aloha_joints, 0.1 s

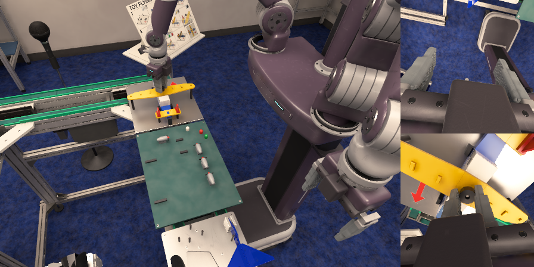R joints 17 38 28 93 -1 21 -149, 430 -305 1028, 0 -1 -100, 74 68 -1, 25. L joints 48 -3 21 119 0 44 -48, 252 399 1234, 0 0 -100, 0 -100 0, 94. Torso joints 908. Base. Camera 563 522 1685, -23 -62 -75, -95 32 3
[0.832, -0.060, 0.368, 2.072, 0.000, 0.763, -0.832, 1.00, 0.302, 0.659, 0.481, 1.629, -0.019, 0.373, -2.600, 0.26, 0.908, 0.000, 0.000, 0.000]

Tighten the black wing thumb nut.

[0.832, -0.059, 0.368, 2.071, 0.000, 0.763, -0.832, 1.00, 0.302, 0.660, 0.480, 1.629, -0.019, 0.374, -2.586, 0.21, 0.908, 0.000, 0.000, 0.000]
